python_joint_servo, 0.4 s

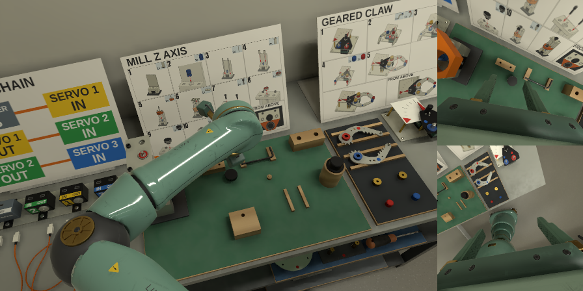R joints 140 42 -103 101 -99 124 -164, 423 -198 426, 0 0 -100, 0 -100 0, 110. L joints 84 58 -88 105 88 -93 -76, 534 329 130, 33 16 -93, 42 -91 -1, 56. Torso joints 326. Base. Camera 137 304 737, 58 5 -82, -2 -100 -7
right.servo_j([2.440, 0.725, -1.796, 1.767, -1.733, 2.162, -2.865])
right.gripper.move(0.110)
left.servo_j([1.469, 1.004, -1.532, 1.837, 1.527, -1.624, -1.326])
left.gripper.move(0.056)
torso.move(0.326)
base.move(0.000, 0.000, 0.000)

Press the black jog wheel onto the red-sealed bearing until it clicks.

right.servo_j([2.442, 0.725, -1.796, 1.767, -1.733, 2.164, -2.866])
left.servo_j([1.394, 0.975, -1.559, 1.769, 1.452, -1.428, -1.618])
